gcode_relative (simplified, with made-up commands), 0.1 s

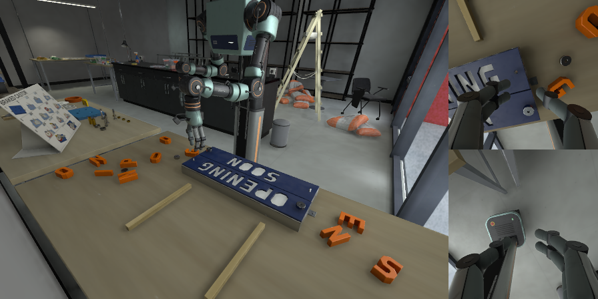R 240 -262 106, 0 0 -100, -17 -99 0, 38, tips 0 -28 145, 12 27 146, -12 27 146. L 501 300 106, 0 4 -100, -8 -100 -4, 42, tips 0 30 145, 12 -29 147, -12 -29 146. Base. Camera 879 957 479, -56 -69 -46, -78 62 3

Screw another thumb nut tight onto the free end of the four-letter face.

T1 G91 G1 X-0.2 Y-0.4 Z-0.1
T2 G91 G1 X8.0 Y-24.7 Z-6.3 A0.2 B0.1 C2.6 S41.8
